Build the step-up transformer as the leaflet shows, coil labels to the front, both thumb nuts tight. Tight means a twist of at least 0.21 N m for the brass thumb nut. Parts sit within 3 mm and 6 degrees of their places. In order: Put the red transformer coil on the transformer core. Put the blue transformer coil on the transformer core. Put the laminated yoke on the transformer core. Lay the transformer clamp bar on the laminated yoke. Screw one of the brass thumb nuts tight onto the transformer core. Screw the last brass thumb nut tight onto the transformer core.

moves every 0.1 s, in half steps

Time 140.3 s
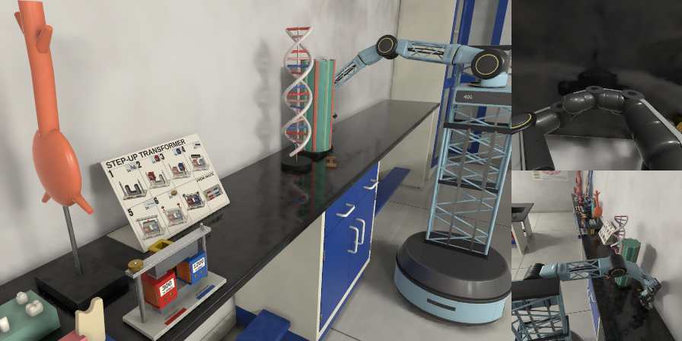C519 R608644812502600496448498415042t500467658i530475619m500531660r470623658e688507769

R490482489
R483484482
R475490475
R471496468
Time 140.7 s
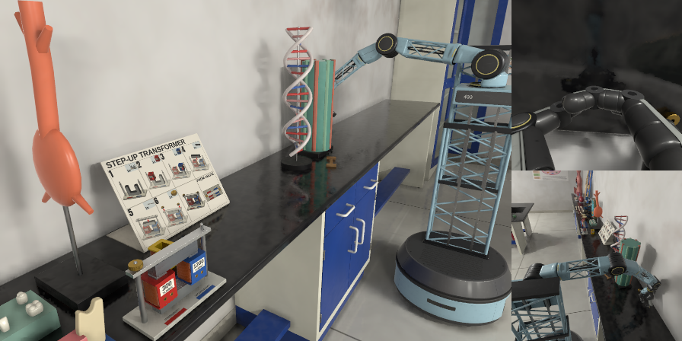C519 R605641809502600496448498415042t500467658i530475619m500531660r470623658e686505766

R472502469
R479508477
R489514488
R498516496
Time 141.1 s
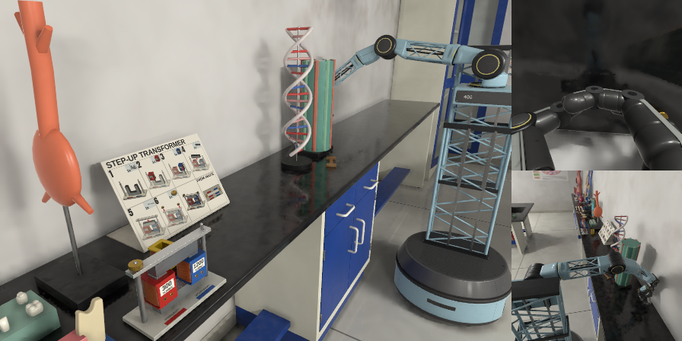C519 R600643804502600496448498415042t500467658i530475619m500531660r470623658e683507763

R504512500
R512506507r500499501
R520504513r500496504
R531502519
